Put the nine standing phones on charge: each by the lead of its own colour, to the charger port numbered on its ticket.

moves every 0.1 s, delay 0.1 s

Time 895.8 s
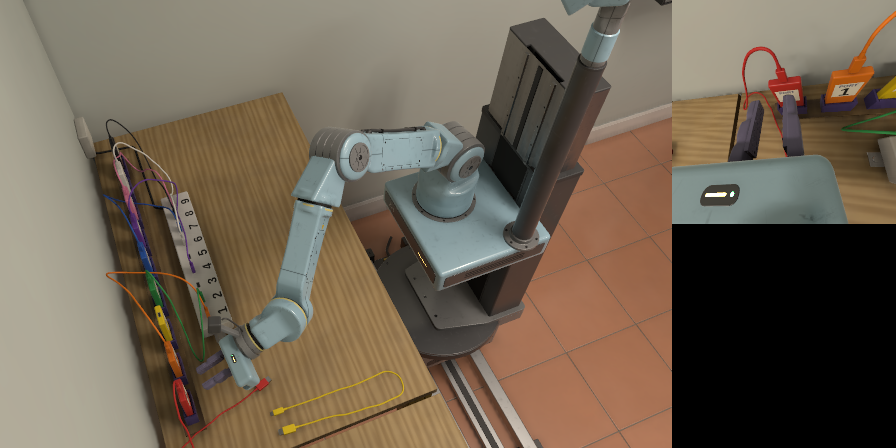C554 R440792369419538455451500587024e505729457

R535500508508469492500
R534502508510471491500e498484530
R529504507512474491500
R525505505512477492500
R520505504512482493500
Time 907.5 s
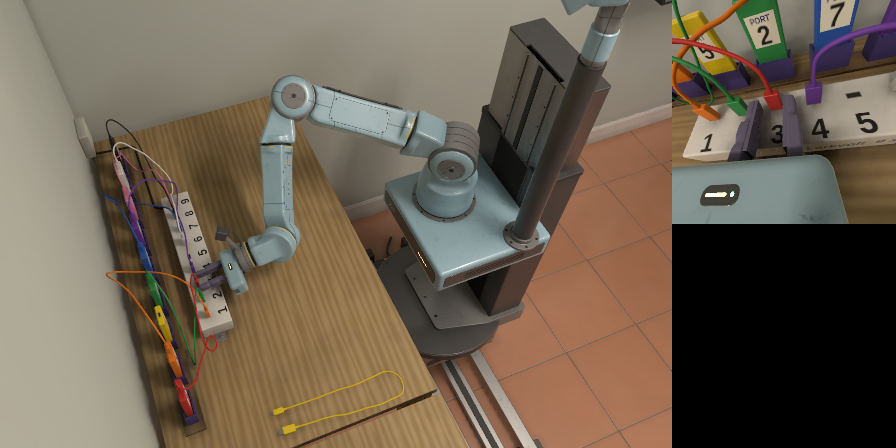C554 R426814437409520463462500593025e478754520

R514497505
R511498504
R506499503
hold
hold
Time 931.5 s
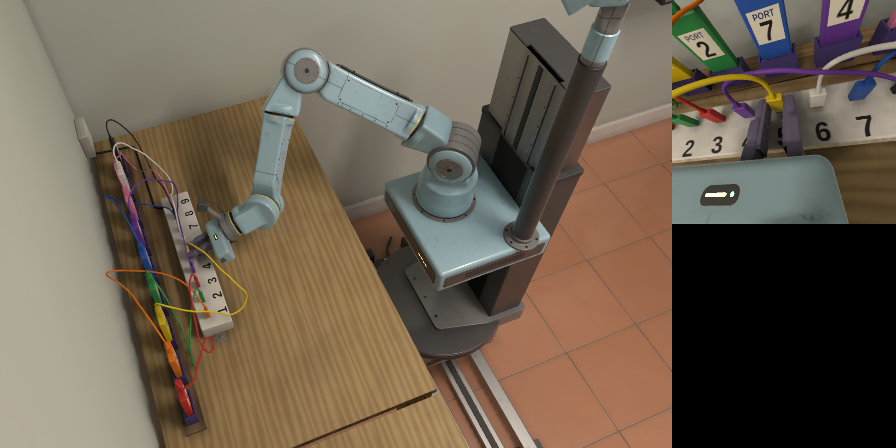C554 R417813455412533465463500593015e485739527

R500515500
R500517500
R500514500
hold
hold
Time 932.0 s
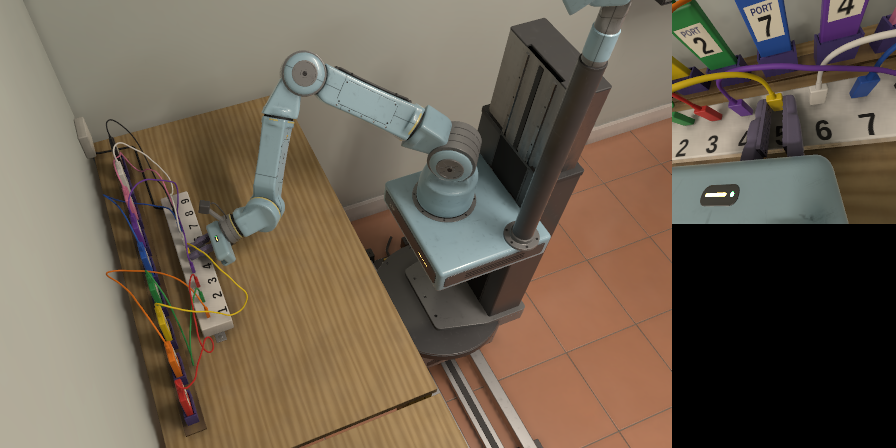C554 R417815455412531464463500593015e484742527

R500516500
R500517500
R500518500
hold
hold
R500511500
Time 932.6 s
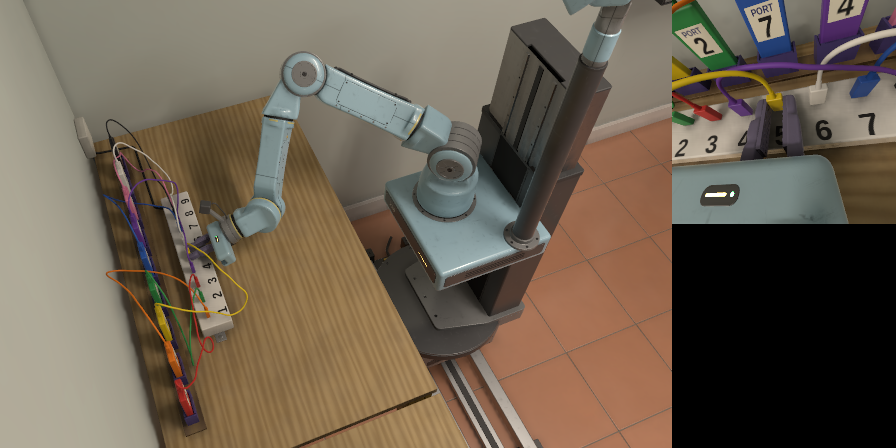C554 R417815455411530464462500593015e484743528

R500505500
R500501500
R500498500
hold
hold
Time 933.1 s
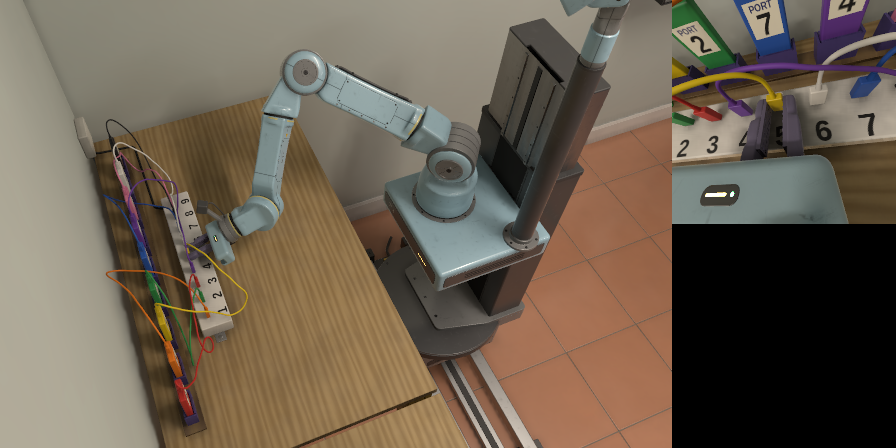C554 R417815455413534465463500593015e485740527

R501498500500500500510
R501499500
R500500501
R500501502
R503500503
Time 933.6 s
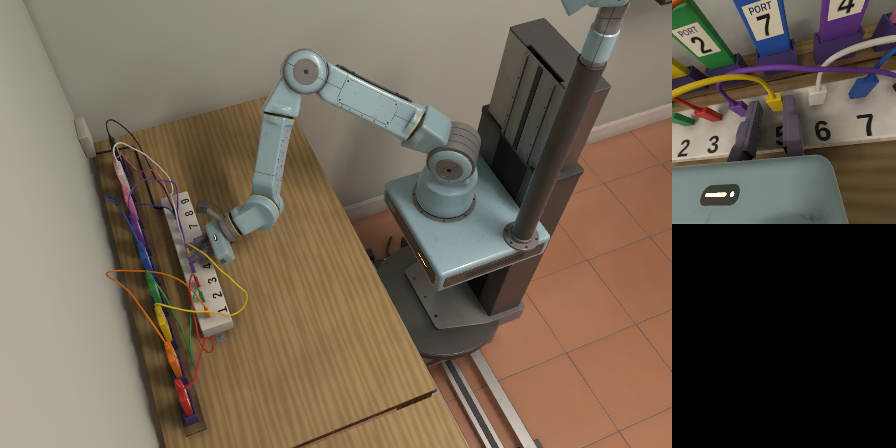C554 R417814455413534465463500593025e485740527

R507498504
R511496505
R513495505
R513495505
R510496504
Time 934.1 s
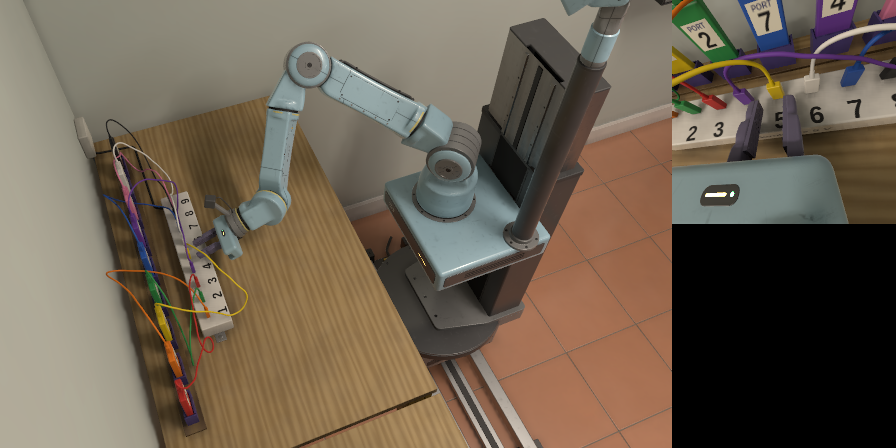C554 R422812457413534465462500593025e487737529

R506498503
hold
hold
hold
R501495500502499501540
R501488500505498501540
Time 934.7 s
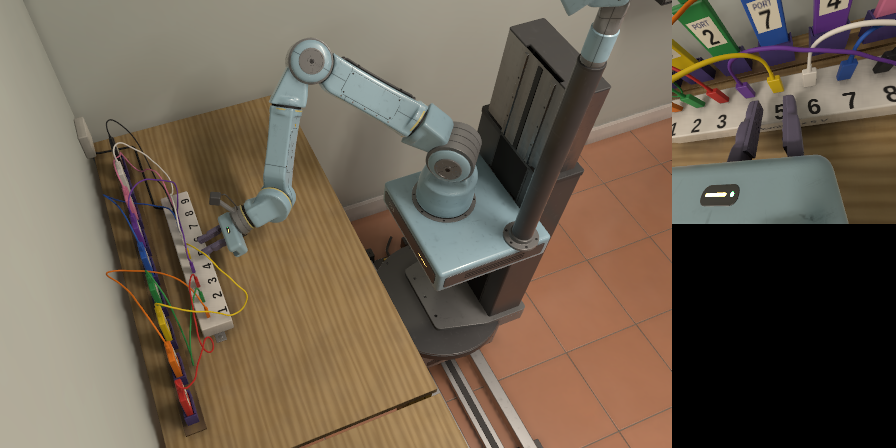C554 R424812459413534465463500593025e488736531

R503479500510497502540
R505472500516495503539e524459480
R508467501524491504500e533450473
R510465502530488504500
R512470503535486505500
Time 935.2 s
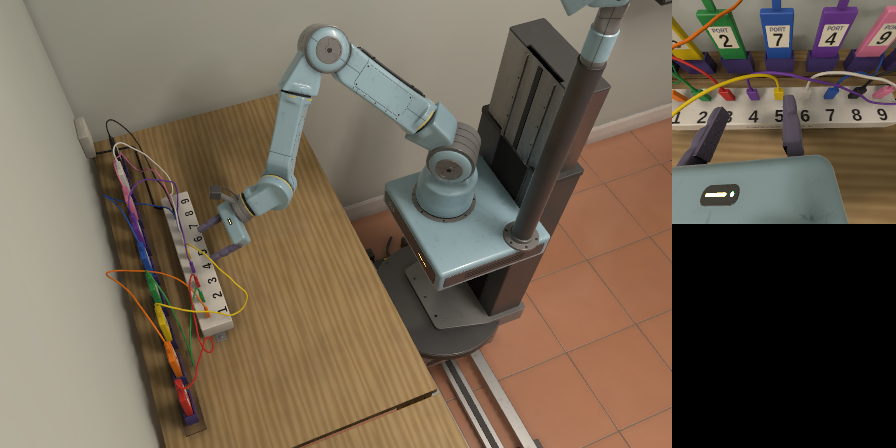C554 R427797459415540466453469582072e503712519

R514477503537484505500
R515484503538482505500
R517489504539480505500
R518494505539478504500
R518497505539477503500
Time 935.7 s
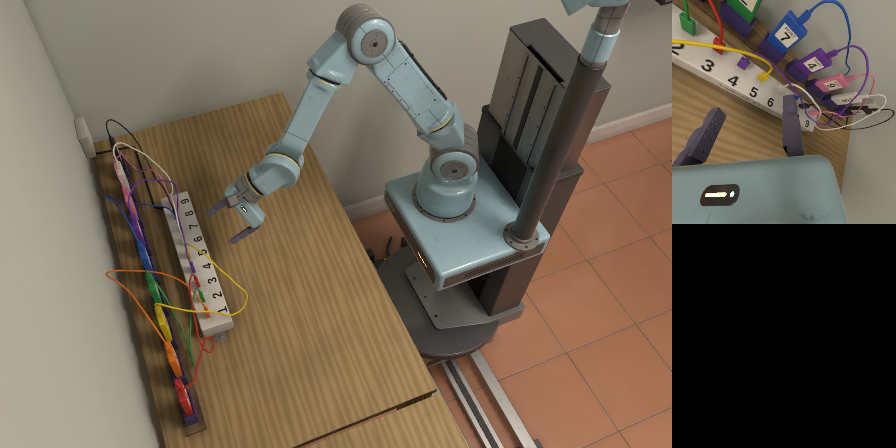C554 R435787461421554472440423522072e522697504

R518501505538475503500
R518504504537474503500
R518505505535473502500
R518505504534472501500
R518505505534471501500
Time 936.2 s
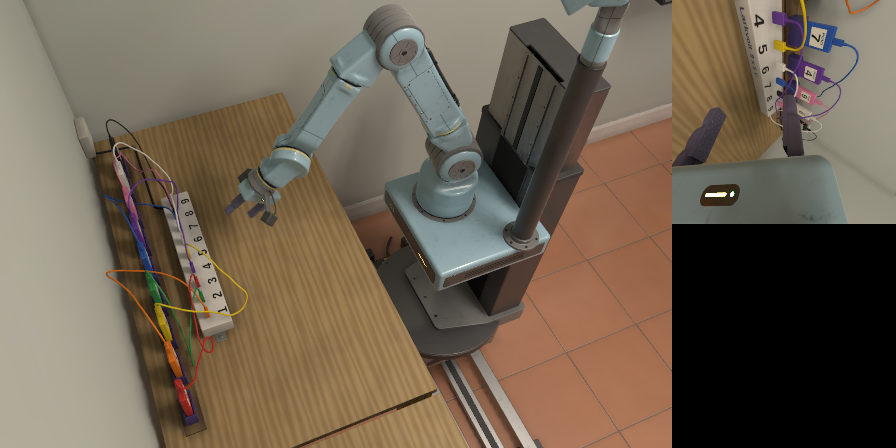C554 R444788464429567477451431447072e532693496

R518505504533470500500
R517505504531469500500
R515505504529469499500
R513505504525473499500
R510504503519478499500
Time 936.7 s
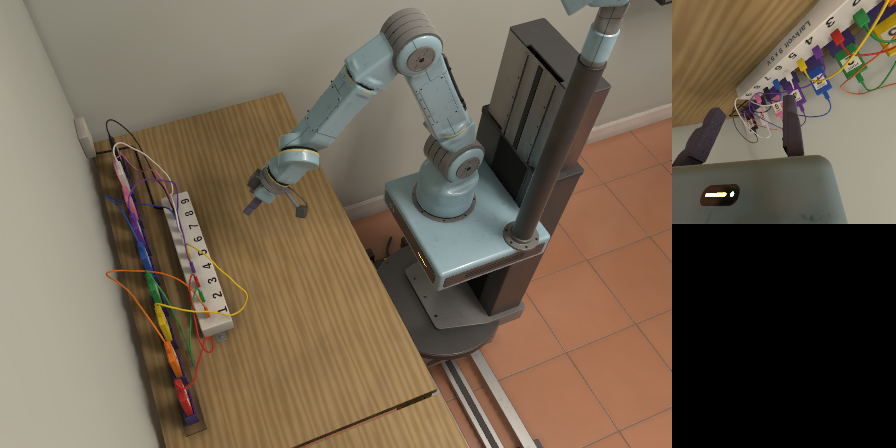C554 R454790466440579484499479402072e539691490

R506503501512484499500
R503501501507491499500
R502501500503496500500
R500500500501499500500
hold
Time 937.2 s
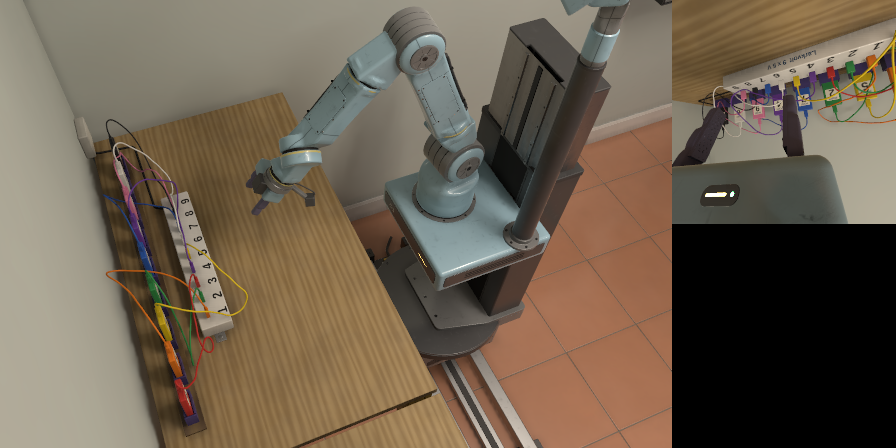C554 R457791467445583486525500403072e540690490

hold
hold
hold
hold
hold
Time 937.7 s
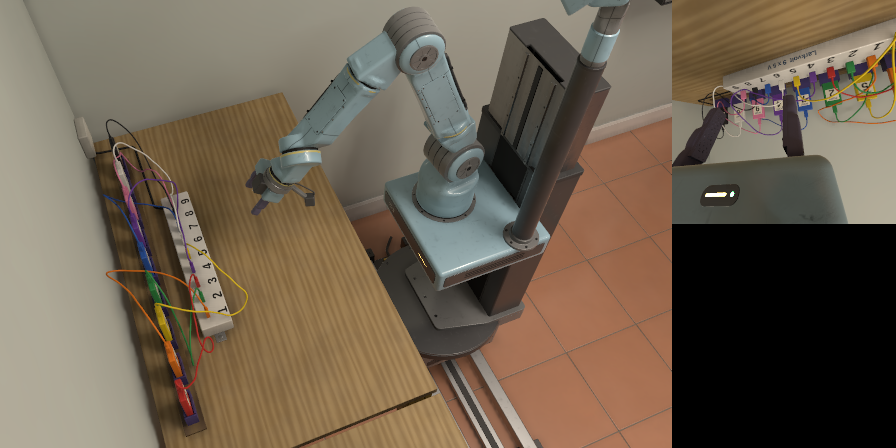C554 R457791467446583486524500403072e540690490

hold
hold
hold
hold
hold
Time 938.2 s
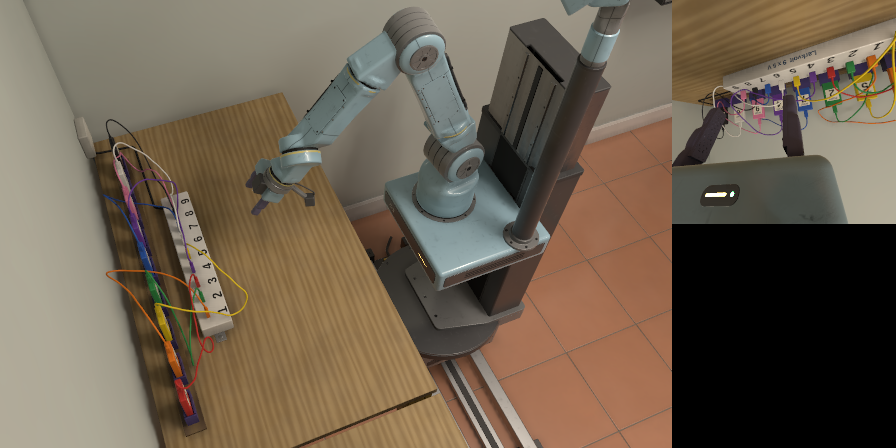C554 R457791467446583486524500403072e539690490

done
